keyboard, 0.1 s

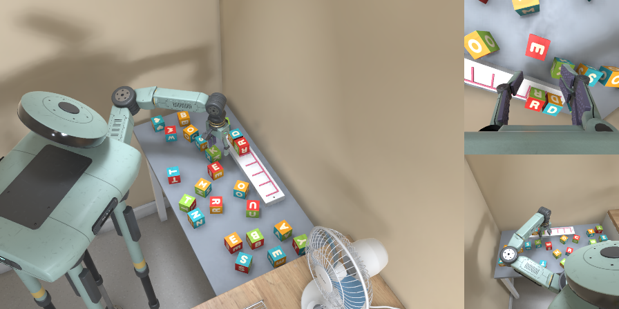R -72 1484 1338, 1 100 1, -75 0 66, 68. Camera 1620, -1 75 66, 100 1 0

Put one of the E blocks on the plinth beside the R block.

> a4 f13 s8 e4
